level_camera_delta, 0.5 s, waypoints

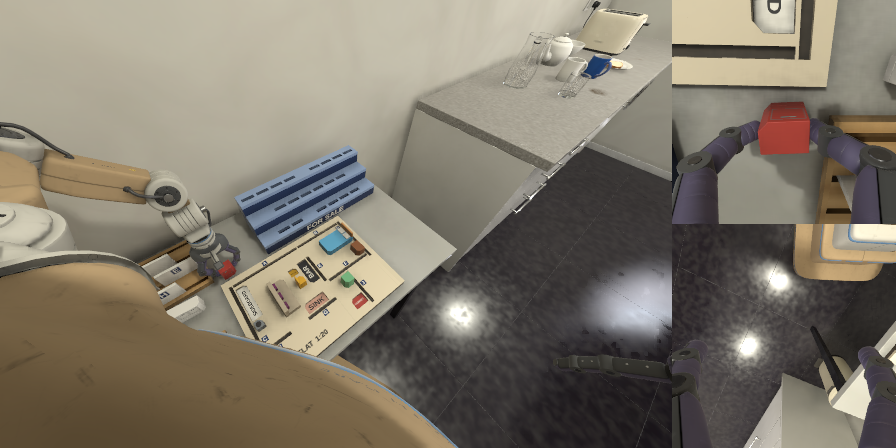R 392 384 13, 0 100 0, -88 0 48, 126, tips 0 -74 146, 0 74 147. L -331 628 327, 0 100 0, -75 0 -66, 33, tips 0 25 145, 0 -25 146. Base. Head 29 52. Camera 664, 0 79 62, 100 0 0

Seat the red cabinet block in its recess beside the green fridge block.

R500500500500500500500t500500500i500500500 L502496500500501499485t500473488i500541479 B500500500 E499500
